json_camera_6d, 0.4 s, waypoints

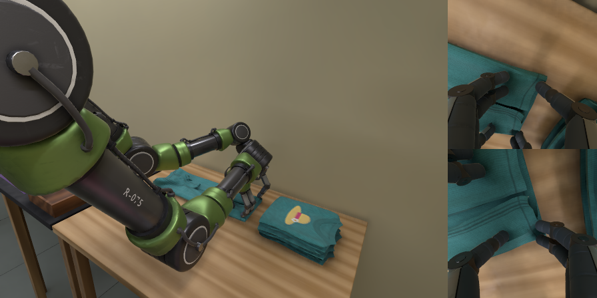R 50 199 897, 6 88 47, 73 28 -62, 37, tips 0 -28 145, 12 26 147, -12 27 147. L 106 165 987, -4 92 39, 95 15 -26, 37, tips 0 27 145, 12 -27 146, -12 -27 147. Base. Camera 557, 3 -92 -38
{"right": {"position": [0.050, 0.199, 0.897], "rotation": [0.683, -0.379, 0.625, 0.728, 0.283, -0.624], "gripper": 0.037, "thumb": [0.000, -0.028, 0.145], "index": [0.012, 0.026, 0.147], "middle": [-0.012, 0.027, 0.147]}, "left": {"position": [0.106, 0.165, 0.987], "rotation": [0.295, -0.358, 0.886, 0.955, 0.145, -0.259], "gripper": 0.037, "thumb": [0.000, 0.027, 0.145], "index": [0.012, -0.027, 0.146], "middle": [-0.012, -0.027, 0.147]}, "base": [0.000, 0.000, 0.000]}

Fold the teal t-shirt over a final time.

{"right": {"position": [0.050, 0.209, 0.905], "rotation": [0.683, -0.380, 0.624, 0.728, 0.283, -0.624], "gripper": 0.037, "thumb": [0.000, -0.028, 0.145], "index": [0.012, 0.026, 0.147], "middle": [-0.012, 0.026, 0.147]}, "left": {"position": [0.104, 0.177, 0.993], "rotation": [0.295, -0.358, 0.886, 0.955, 0.145, -0.259], "gripper": 0.037, "thumb": [0.000, 0.028, 0.146], "index": [0.012, -0.027, 0.147], "middle": [-0.012, -0.027, 0.147]}, "base": [0.000, 0.000, 0.000]}
